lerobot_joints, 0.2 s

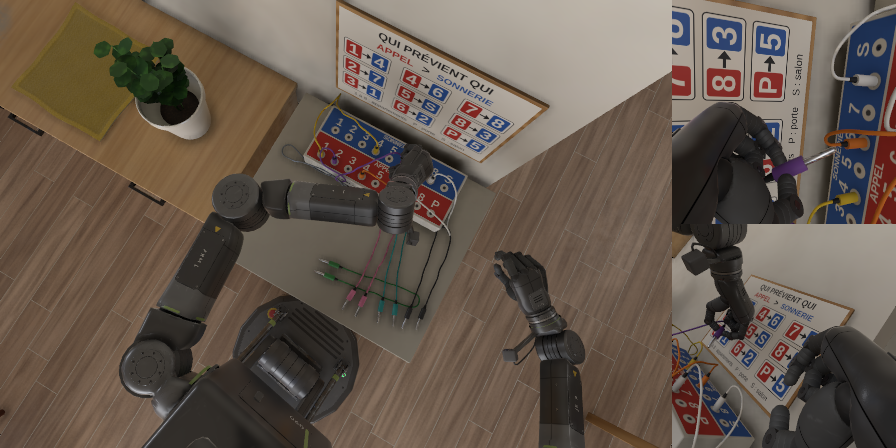R joints 98 46 -123 70 38 52 56, 611 -173 197, 33 72 -60, 25 55 80, 10, tips 17 29 106, 18 65 108, 6 43 74, -10 41 66, -21 39 60. L joints 85 20 -77 80 30 -84 23, 658 131 191, 25 57 -78, -93 37 -3, 1, tips 19 -35 106, 19 -57 107, 7 -45 62, -10 -43 56, -22 -42 51. Torso joints 272. Base. Camera 339 71 1050, 12 10 -99, 64 -77 0
{"right_j1.pos": 98.5, "right_j2.pos": 46.0, "right_j3.pos": -123.3, "right_j4.pos": 69.5, "right_j5.pos": 37.5, "right_j6.pos": 51.7, "right_j7.pos": 55.7, "right_grip.pos": 11, "right_thumb_x.pos": 17.3, "right_thumb_y.pos": 28.6, "right_thumb_z.pos": 106.1, "right_index_x.pos": 17.7, "right_index_y.pos": 64.9, "right_index_z.pos": 107.9, "right_middle_x.pos": 5.8, "right_middle_y.pos": 43.1, "right_middle_z.pos": 74.1, "right_ring_x.pos": -10.0, "right_ring_y.pos": 40.7, "right_ring_z.pos": 65.6, "right_little_x.pos": -21.0, "right_little_y.pos": 39.3, "right_little_z.pos": 59.6, "left_j1.pos": 85.2, "left_j2.pos": 19.7, "left_j3.pos": -77.1, "left_j4.pos": 79.5, "left_j5.pos": 29.8, "left_j6.pos": -83.6, "left_j7.pos": 22.5, "left_grip.pos": 1, "left_thumb_x.pos": 18.9, "left_thumb_y.pos": -34.6, "left_thumb_z.pos": 105.6, "left_index_x.pos": 18.6, "left_index_y.pos": -56.7, "left_index_z.pos": 107.1, "left_middle_x.pos": 6.6, "left_middle_y.pos": -45.2, "left_middle_z.pos": 62.1, "left_ring_x.pos": -10.0, "left_ring_y.pos": -43.1, "left_ring_z.pos": 55.6, "left_little_x.pos": -22.3, "left_little_y.pos": -42.3, "left_little_z.pos": 50.5, "t1.pos": 271.7, "forward.pos": 0.0, "left.pos": 0.0, "turn_left.pos": 0.0}

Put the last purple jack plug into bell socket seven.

{"right_j1.pos": 98.5, "right_j2.pos": 46.1, "right_j3.pos": -123.3, "right_j4.pos": 69.5, "right_j5.pos": 37.6, "right_j6.pos": 51.8, "right_j7.pos": 55.6, "right_grip.pos": 11, "right_thumb_x.pos": 17.3, "right_thumb_y.pos": 28.6, "right_thumb_z.pos": 106.0, "right_index_x.pos": 16.9, "right_index_y.pos": 64.8, "right_index_z.pos": 107.8, "right_middle_x.pos": 5.7, "right_middle_y.pos": 43.2, "right_middle_z.pos": 74.3, "right_ring_x.pos": -10.0, "right_ring_y.pos": 41.0, "right_ring_z.pos": 65.3, "right_little_x.pos": -21.5, "right_little_y.pos": 39.3, "right_little_z.pos": 59.1, "left_j1.pos": 86.5, "left_j2.pos": 10.6, "left_j3.pos": -81.9, "left_j4.pos": 66.4, "left_j5.pos": 22.7, "left_j6.pos": -80.0, "left_j7.pos": 19.8, "left_grip.pos": 0, "left_thumb_x.pos": 20.9, "left_thumb_y.pos": -57.6, "left_thumb_z.pos": 90.6, "left_index_x.pos": 22.6, "left_index_y.pos": -36.7, "left_index_z.pos": 93.1, "left_middle_x.pos": 6.6, "left_middle_y.pos": -45.0, "left_middle_z.pos": 62.8, "left_ring_x.pos": -10.3, "left_ring_y.pos": -43.4, "left_ring_z.pos": 55.7, "left_little_x.pos": -22.0, "left_little_y.pos": -42.4, "left_little_z.pos": 50.6, "t1.pos": 271.8, "forward.pos": 0.1, "left.pos": -0.1, "turn_left.pos": 0.0}
